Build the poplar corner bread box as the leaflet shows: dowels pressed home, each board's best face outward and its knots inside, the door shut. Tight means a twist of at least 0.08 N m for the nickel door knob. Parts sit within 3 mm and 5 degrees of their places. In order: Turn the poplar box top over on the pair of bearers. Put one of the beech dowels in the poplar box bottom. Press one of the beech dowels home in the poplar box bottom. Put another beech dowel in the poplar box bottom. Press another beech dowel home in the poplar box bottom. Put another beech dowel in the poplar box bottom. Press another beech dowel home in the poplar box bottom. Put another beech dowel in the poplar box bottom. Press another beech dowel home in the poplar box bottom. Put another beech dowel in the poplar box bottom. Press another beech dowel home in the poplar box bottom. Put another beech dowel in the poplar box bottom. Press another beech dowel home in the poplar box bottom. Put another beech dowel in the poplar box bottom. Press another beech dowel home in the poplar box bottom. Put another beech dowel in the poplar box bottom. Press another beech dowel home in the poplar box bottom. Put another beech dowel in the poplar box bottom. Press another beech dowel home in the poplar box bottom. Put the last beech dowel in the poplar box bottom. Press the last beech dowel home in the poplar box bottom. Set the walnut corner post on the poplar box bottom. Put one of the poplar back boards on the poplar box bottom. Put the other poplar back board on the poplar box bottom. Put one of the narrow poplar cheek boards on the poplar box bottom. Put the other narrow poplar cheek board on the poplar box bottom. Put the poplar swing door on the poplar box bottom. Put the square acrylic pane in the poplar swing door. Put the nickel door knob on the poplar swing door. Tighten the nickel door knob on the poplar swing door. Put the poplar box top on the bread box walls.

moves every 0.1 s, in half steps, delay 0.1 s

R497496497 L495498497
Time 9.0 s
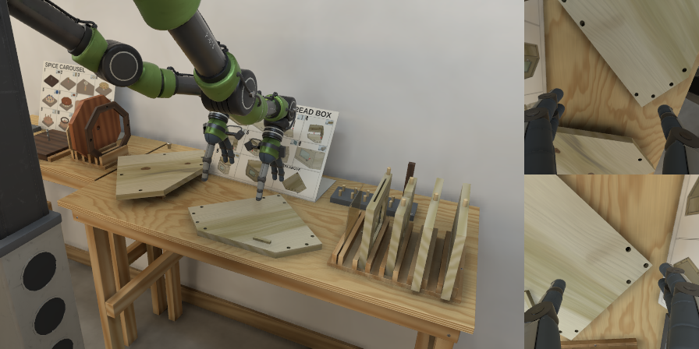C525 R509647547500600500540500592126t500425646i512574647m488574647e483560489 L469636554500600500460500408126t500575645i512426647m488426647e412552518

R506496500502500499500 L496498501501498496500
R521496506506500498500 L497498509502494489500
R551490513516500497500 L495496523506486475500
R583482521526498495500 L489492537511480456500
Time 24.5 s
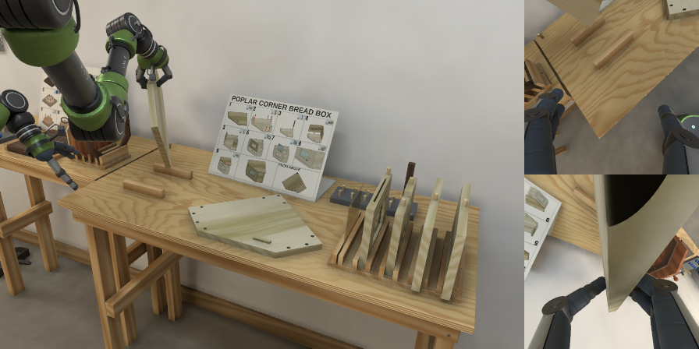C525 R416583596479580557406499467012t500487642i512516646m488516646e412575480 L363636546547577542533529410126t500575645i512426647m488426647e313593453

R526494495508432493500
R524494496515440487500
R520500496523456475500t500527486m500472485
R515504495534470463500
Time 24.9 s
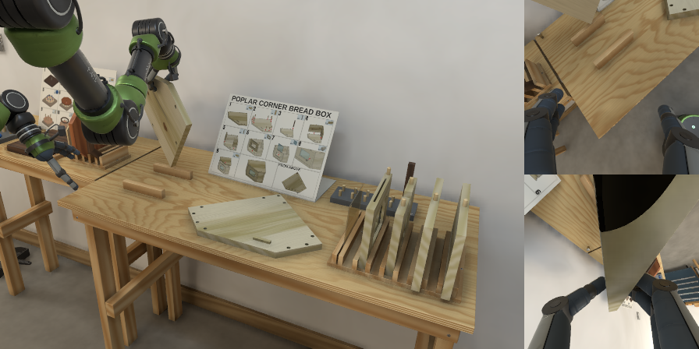C525 R419583595463579549424505435012t500486642i512516646m488515646e420577478 L363636546547577542533529410126t500575645i512426647m488426647e313593453

R509514490544484456500 L499498496
R504526488550494449500t500529484
R497544484556498447500
R490556482556500447500t500531482i500475487m500475487
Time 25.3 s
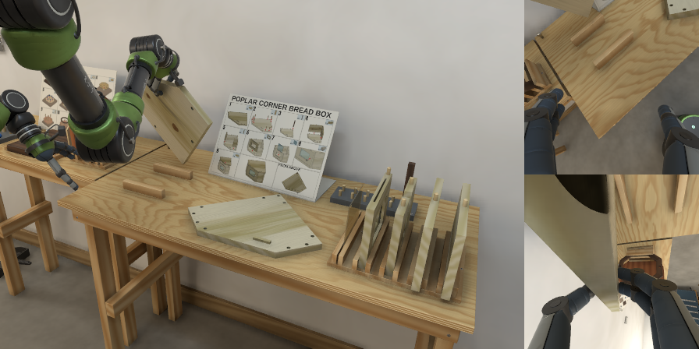C525 R422586595476574563435536433012t500484644i512514645m488513645e419584470 L363636545547577542533529410126t500575645i512426647m488426647e313593453

R484562478550500454500
R477558476540498463500
R477556474534498470500
R472556474529496473500
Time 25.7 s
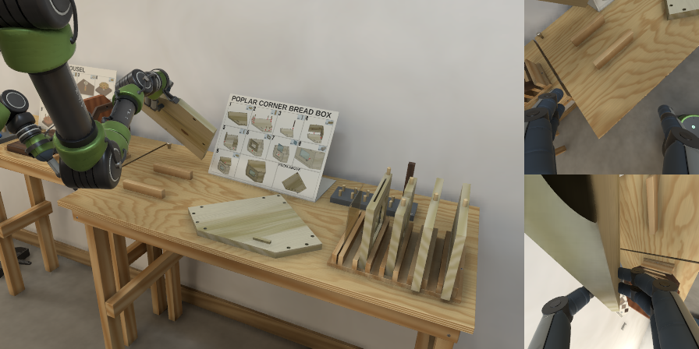C525 R421596593493560580447566446012t500484644i512514645m488513645e415592455 L363636545547577542533529410126t500575645i512426647m488426647e313593453

R471558470525498475500
R468558467524498477500
R466562463522498478500m500477489
R460572456522498478500
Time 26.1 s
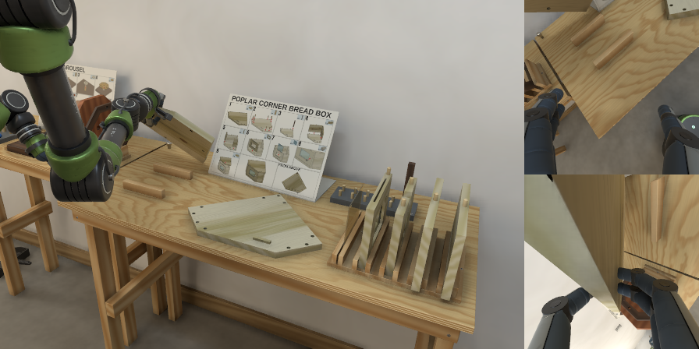C525 R417606589499550587456578455012t500484644i512514644m488513644e414595447 L363636546547577542533529410126t500575645i512426647m488426647e313593453

R454578450524498477500
R452576451525498479500
R455568454521498482500
R465550465516498486500
